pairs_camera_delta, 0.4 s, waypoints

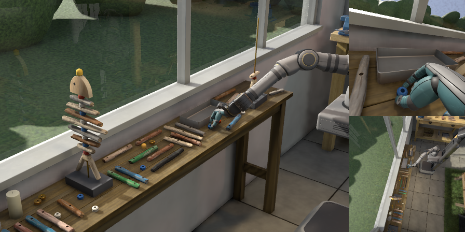R 163 43 2147, -52 80 28, -16 -42 89, 10, tips 13 22 105, 13 54 105, 5 36 62. Base. Camera 957, 0 -91 -42

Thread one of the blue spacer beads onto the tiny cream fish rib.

position x=-1 y=-5 z=-3 rotation rx=+0.0 ry=-0.4 rz=-0.4 grip=-10 thumb thumb_x=+1 thumb_y=+12 thumb_z=-3 index index_x=+2 index_y=-11 index_z=-3 middle middle_x=+0 middle_y=+0 middle_z=-5 | base forward=+0 left=+0 turn_left=+0.0
